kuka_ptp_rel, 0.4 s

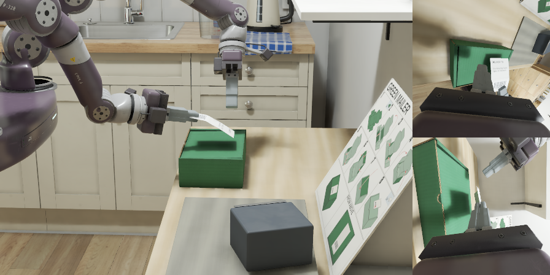R joints -55 7 91 54 37 -54 73, 450 172 946, 89 41 -21, 19 9 98, 0. L joints 23 45 20 58 -151 -72 -35, 540 279 951, 1 -49 -87, 0 -87 49, 0. Torso joints 691. Base. Camera 592 -1374 1380, -7 95 -30, 100 7 -1

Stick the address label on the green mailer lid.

R: PTP_REL {A1 0.73, A2 3.64, A3 -0.59, A4 -1.40, A5 -1.19, A6 -1.17, A7 1.37}
R: GRIP(0.0)
L: PTP_REL {A1 -2.11, A2 -0.96, A3 1.66, A4 1.88, A5 1.00, A6 2.95, A7 0.12}
SET_torso({t1 -1.9})
